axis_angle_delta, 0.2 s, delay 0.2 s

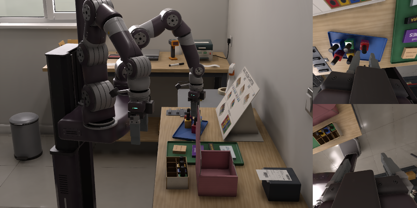R 258 -359 290, 0 0 -100, 0 -100 0, 94. L 363 323 112, -1 0 -100, -19 -98 0, 30. Base. Camera 558 -1494 821, -20 92 -34, 98 21 -1

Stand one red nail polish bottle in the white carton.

right position: 0.0 0.0 0.0
left position: 0.1 0.1 -1.7; rotation: 0.00 0.02 1.00 2.5
